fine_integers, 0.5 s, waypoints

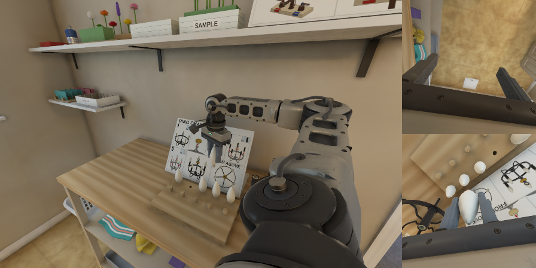R 286 -573 1054, 1 -1 -100, 91 -42 1, 33. L 398 66 1327, 0 0 -100, 0 100 0, 110. Base. Head -62 24. Camera 83 -82 1386, 43 -81 -41, -88 -47 0
28576,-57284,105406,26386,16821,35,3337,39775,6644,132739,16,-31409,7,11000,0,0,0,-10826,4181

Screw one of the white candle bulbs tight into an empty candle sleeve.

16251,-57436,109017,19378,24695,49,3085,39789,6654,132737,18,-31417,12,11000,-21,1,0,-10823,4182
